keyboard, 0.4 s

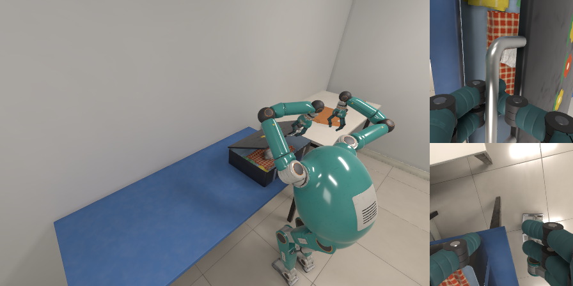R 863 759 1313, 0 100 0, 51 0 -86, 41, tips 0 -30 145, 12 28 146, -12 29 147. L 508 700 1141, -25 92 30, -59 -39 71, 0, tips 0 -2 140, 12 -4 145, -12 -4 144. Base. Camera 1011, -1 56 83, 100 1 0

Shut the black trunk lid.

L> d21 f80 s25 k6 l5 thumb 0 -6 -6 index 0 5 -4 middle 0 6 -4
